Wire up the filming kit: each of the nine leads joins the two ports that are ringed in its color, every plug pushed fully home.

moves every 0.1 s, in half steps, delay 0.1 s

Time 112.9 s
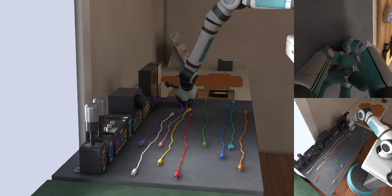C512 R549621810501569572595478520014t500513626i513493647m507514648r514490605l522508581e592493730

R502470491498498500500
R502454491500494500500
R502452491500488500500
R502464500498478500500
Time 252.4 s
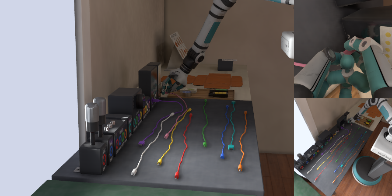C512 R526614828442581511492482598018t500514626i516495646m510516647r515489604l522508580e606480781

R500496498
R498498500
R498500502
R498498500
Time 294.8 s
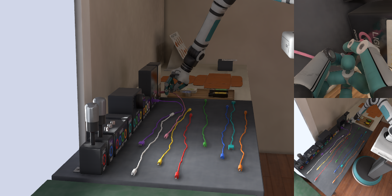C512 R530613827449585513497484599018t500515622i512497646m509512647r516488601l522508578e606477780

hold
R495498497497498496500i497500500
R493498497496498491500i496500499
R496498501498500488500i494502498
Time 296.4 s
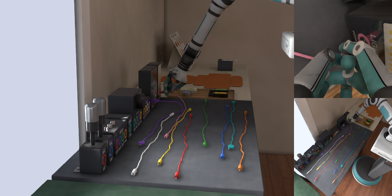C512 R528613828453588511496485599012t500516622i506494644m503505643r516488600l522508578e605478780

hold
R492498501
hold
R490498502
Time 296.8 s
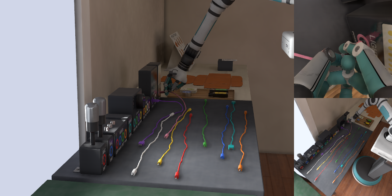C512 R528613828453588511496485599012t500516622i505495645m503506644r516488600l522508578e605478780

R486500503
R482500503
R480498504
R479496506
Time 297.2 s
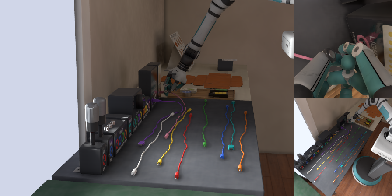C512 R528614828453588511496485599012t500516622i504495645m502506643r516488600l522508578e605479780

Ri508505504
R486496503i512507505
Ri517511506
Ri521511507
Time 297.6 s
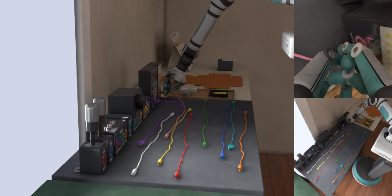C512 R527614828453588511496485599012t500516621i503494645m501506643r516488600l522508578e604480780

Ri524510507
R492494501i526510507
R496494501
R498494500
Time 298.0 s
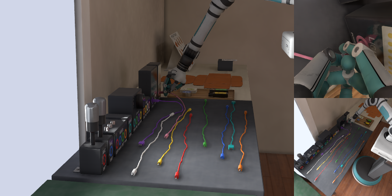C512 R527614828453588511496486599013t500516622i506495647m504507644r516488600l522508578e605480780

R498494500
R496492501
R494492501i496504498
Ri493506496
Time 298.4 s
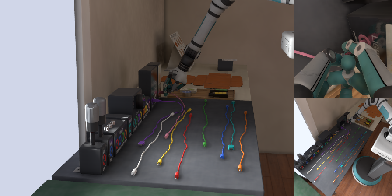C512 R528614828453588511495485599015t500516621i511495648m507508646r516488600l523508578e605479780

Ri491508495
Ri492511494
Ri511500501m506508500
Ri511500501
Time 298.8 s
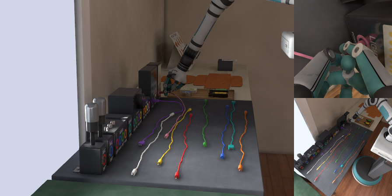C512 R528614828453588511496485599014t500516622i506495646m504507645r517488600l523508578e605479780

Rm508507500
Ri511499500m510506499
Ri511499500m511504499
Ri510499500m513503499
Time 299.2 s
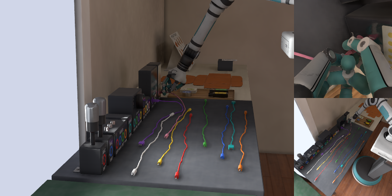C512 R527614828453588511496485599022t500516621i518492646m513516643r517488600l523508578e605479780

Ri511498500m512504499
Ri504497502m500507502
Ri500498502m495508503
Ri498500501m494503503
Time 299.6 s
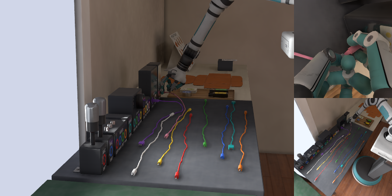C512 R527614828453588511496485599028t500516621i526489647m518524644r517488600l523508577e605479780

Rt500512479i499502499m498498502
hold
Rm500498501
R506494499500500502500i501501500
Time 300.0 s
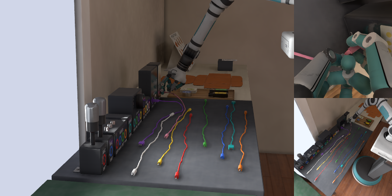C512 R527614828453588511496485599027t500516621i524491646m516522646r517488600l523508577e605479780

R516482497
R522474496501498504500
R522476500502496510500
R521484504503496516500
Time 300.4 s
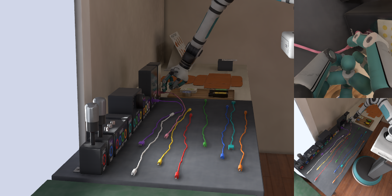C512 R531610828450586511495484599027t500516621i525492647m516522646r517488600l523508577e607474780

R520486506504496520500
R520488508504496522500
R518490511504496522500
R514492510503496518500
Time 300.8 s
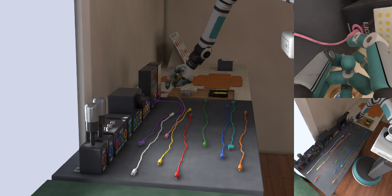C512 R534607830439578512495481598027t500517622i525492647m516522646r517488600l523508577e610472783

R509494504502498512500
R504496501
hold
hold
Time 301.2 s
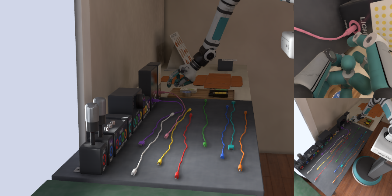C512 R535606831433573512495480598027t500517621i525492647m516522646r517488600l523508577e613473785

R502498498
R502498489502502500500
R504496477502508500500
R507496460500516502500
R510496445500522502500
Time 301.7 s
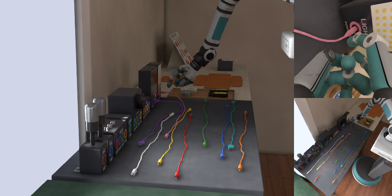C512 R535606828434573515499479598027t500517621i525492647m516522646r517488600l523508577e611471782

R510494435500524502500
R509494431500528502500
R511496429500530500500
R510496425500532500500
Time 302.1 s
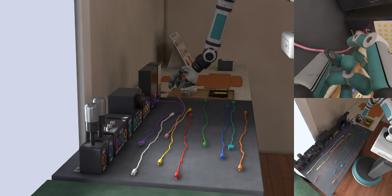C512 R537606814437572528518479596027t500517621i525492647m516522646r517488599l523508577e606465772

R511496420500534502500
R511496417502536502500
R508496415502536502500
R504498414502538502500
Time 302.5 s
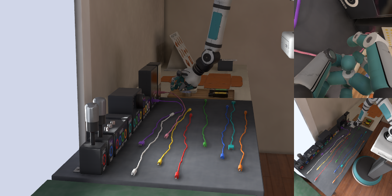C512 R539605800444572541538479590027t500517620i525492647m516522646r517488599l523508577e600462761

R500500416500538502500
R498500417500538502500
R495500418502538500500
R493500418502538500500
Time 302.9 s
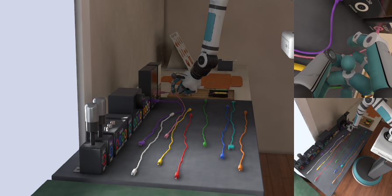C512 R539605779458571557564478573027t500517621i525492647m516522646r517488599l523508577e591463736

R489502421502538502500
R487502421500538502500
R483504424500538500500
R482504424502538500500
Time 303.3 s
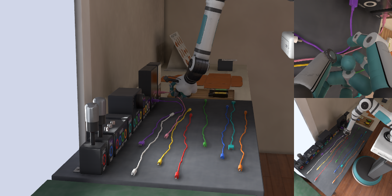C512 R537606764473569567580478555027t500517620i525492647m516522646r517488599l523508577e589466723

R482504424502538500500
R482504426500538500500
R483504432500534500500
R487504443500528500500
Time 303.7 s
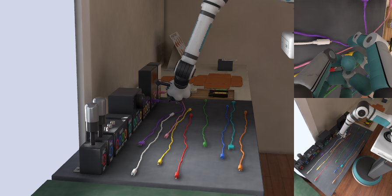C512 R533607747493569572592477531028t500517621i525492647m516522646r517488599l523508577e586474710

R490502459500522500500
R496500476500514500500
hold
hold
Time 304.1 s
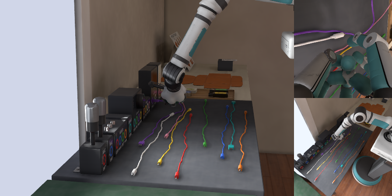C512 R531608737505568573596477515028t500517620i525492647m516522646r517487599l523508577e585481705

hold
hold
hold
R501498506
hold
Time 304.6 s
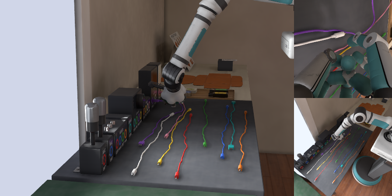C512 R531608737505568573596477515028t500517620i525492647m516522646r517487599l523508577e585482705

hold
hold
Rt500498504r494498510
Rt500479521r492501514
Rt500479514r491501514
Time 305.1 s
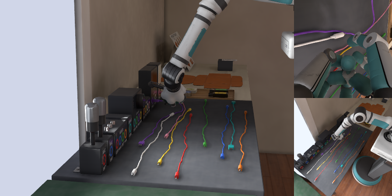C512 R531608738505568573596477515027t500516622i525492647m516522646r517487600l523508577e585482705

Rt500479511r493502513
Rt500480506r497502508
Rt500486503r499502507
Rt500493500r499502507
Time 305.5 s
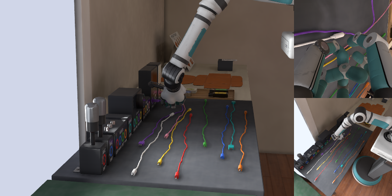C512 R531608738505568573596477515018t500490640i525492647m516522646r508489619l520507591e585482705

Rt500499498r499502507
Rt500498501r498502507
Rt500492506r498502506
hold
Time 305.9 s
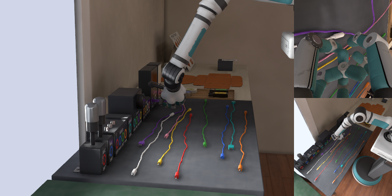C512 R531608738505568573596477515021t500482641i525492647m516522646r506492629l520507593e585482705

hold
Rt500508501r504495491
Rt500523494r507491486
Rt500531481r507491485
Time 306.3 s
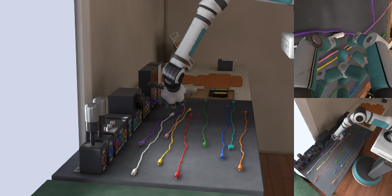C512 R531608738505568573596477515023t500478647i525492647m516522646r506492630l520507593e585482705

Rt500533470r505494487
Rt500529468r502494488
Rt500524472r500494489
Rt500522469r499494488
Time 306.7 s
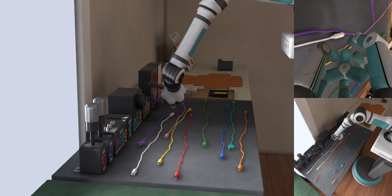C512 R531608738505568573596477515019t500507631i525492647m516522646r514489616l521507589e585482705

Rt500520470r499493488
Rt500519473r499493487
Rr499493486
hold
Rt500518472r499493486
Rr499492485
R498510498494498501500
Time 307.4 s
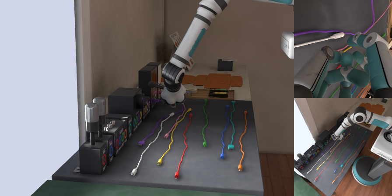C512 R531608738505568573596477515020t500511628i525492647m516522646r514490609l521508585e585482705

R493522493488494502500t500517475r499493485
R490534492484492501500
R490540490482492501500
R493540493484496501500t500516474r498493486
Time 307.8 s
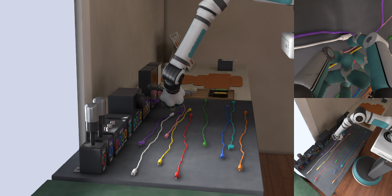C512 R529612736502573568596479520021t500511628i525492647m516522646r514490607l521508584e585483706

R497536496490498500500t500516473
R500530498494498501500t500516472
R504524499t500516473
R512512498500502500500t500516475
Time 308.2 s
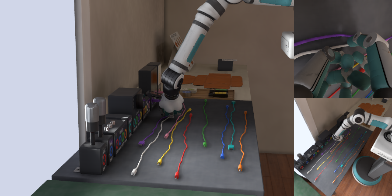C512 R527622735501579562595481524021t500512626i525492647m516522646r514490606l521508582e583488707

R517502495502508500500
R521500494502510500500
R520498496502508500500
R512486500502506500500t500516473i498501499
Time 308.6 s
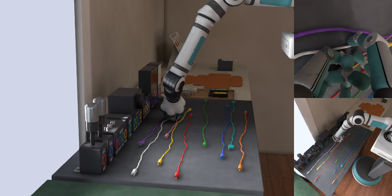C512 R531623733504578563596480519021t500512627i526492647m516522646r514491606l521508582e584489706

R503470504
R500458508504506501500i499500500
R503454514510508500500t500516475
R505458515512508498500t500516476i501500500
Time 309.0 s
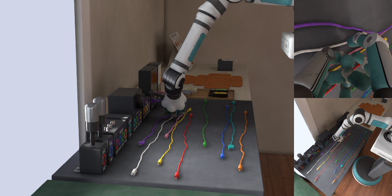C512 R531616734506576565597480514022t500512626i525492646m516522646r514490605l521508582e584484706

R507464515510508498500
R506480509t500516475
R503492506502502500500t500516474
Rt500515473
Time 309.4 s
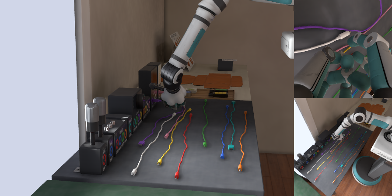C512 R532611737510572568597479509022t500513627i525492646m516522646r514491606l521509582e585483706

hold
Rt500515476
Rr498493488
R502502502496500501500
R499506506490500502500t500515475
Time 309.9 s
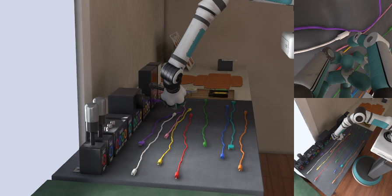C512 R532611737510573568597479509022t500513626i525492646m516522646r514490605l521508582e585482706

R498512513480500504500t500515474
R497520517472502503500
R495526517472502503500
R494528513478500504500t500516475
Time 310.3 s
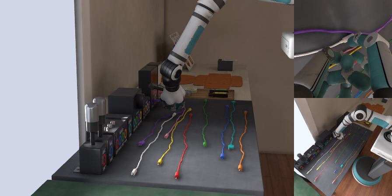C512 R531616739509583554598482511022t500512626i525492646m516522646r514490605l522508581e584480713

R498528509484500503500t500516476
R503528504
R503522507t500515475
R505510513t500515474
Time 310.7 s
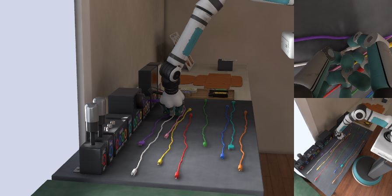C512 R530622740508587549598484512022t500513627i525492646m516522646r514490605l522508581e583483716

R508500519502500502500
R508500521504500501500i501499502m499499501
R507502515510500498500t500515476i502498503
R505502507520500496500i501499502
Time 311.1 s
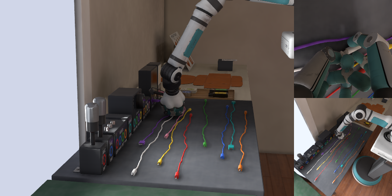C512 R531622744508585552598484511021t500513626i526492647m515521647r514490604l522508581e583484716

R503504504526500495500i500499500
R502504502528500497500t500515475i499500499m500501501
R502502502526500497500t500515474i499501498m501501500
R502500500522500498500
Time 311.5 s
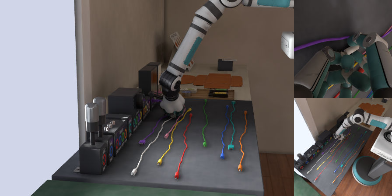C512 R531623744511573567597479508022t500513626i525491647m515521648r514490604l522508581e582492711

R502500502514500497500m500500499
Rt500515476i501500500
Ri501500501
R502498502
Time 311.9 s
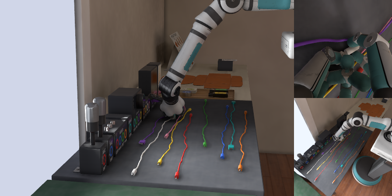C512 R532623745512569572597477506022t500513626i525492646m515521647r514490604l522508581e582496709

Rt500515475
Rt500515474
hold
R502500500
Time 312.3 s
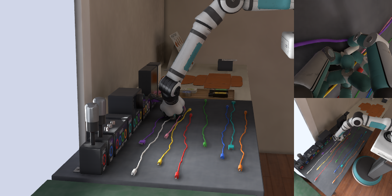C512 R532623745512569572597477506022t500513625i525492647m515521647r515490604l522508581e582496709

Rt500515476
hold
hold
hold
